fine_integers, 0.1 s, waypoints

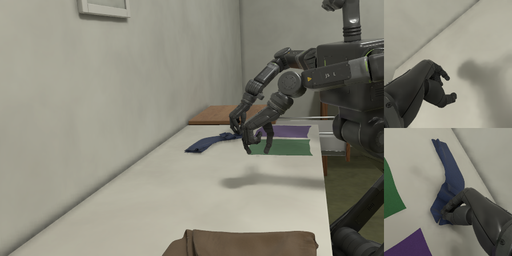R 353 -389 804, -7 -1 -100, 100 5 -7, 0, tips 15 42 125, 25 48 125, 7 53 126, -10 40 58, -21 40 52. L 534 265 903, 0 1 -100, -93 38 0, 22, tips 16 -21 124, 15 -73 125, 6 -43 74, -10 -40 66, -21 -39 59. Base. Camera 962 1309 1227, -21 -95 -21, -97 23 -7
35322,-38914,80412,-21331,-22458,844,0,1487,4201,12534,2473,4835,12509,690,5258,12588,-956,4029,5774,-2120,4048,5240,53365,26524,90349,-17464,26026,46,2167,1555,-2133,12420,1534,-7281,12508,640,-4318,7390,-991,-4009,6615,-2127,-3896,5945,0,0,0

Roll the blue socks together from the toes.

36681,-38732,82137,-20542,-21632,2325,0,1992,8008,10576,1814,3275,11721,415,3462,11491,-1062,4224,5605,-2076,4046,5229,53421,26540,90301,-17470,26037,30,2163,1544,-2144,12420,1565,-7340,12522,638,-4325,7408,-999,-4038,6482,-2064,-3914,5931,3,11,1
